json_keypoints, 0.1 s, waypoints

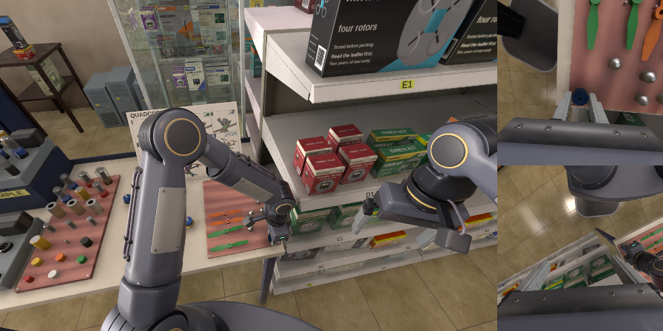R 307 -206 305, 0 0 -100, 0 100 0, 110. L 393 14 18, 0 0 -100, 90 43 0, 30. Base. Camera 51 17 701, 68 16 -72, 23 -97 0
{"right": {"points": [307.3, -205.6, 424.6, 307.1, -270.5, 304.5, 307.1, -140.5, 304.6]}, "left": {"points": [393.4, 14.0, 138.4, 415.5, 24.9, 18.3, 370.4, 3.3, 18.4]}, "base": [0.0, 0.0, 0.000]}

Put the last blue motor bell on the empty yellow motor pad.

{"right": {"points": [306.8, -204.6, 425.0, 306.7, -269.6, 305.0, 306.7, -139.6, 304.9]}, "left": {"points": [393.5, 14.5, 139.2, 402.1, 18.9, 19.2, 384.1, 10.3, 19.3]}, "base": [0.8, -0.3, 0.000]}
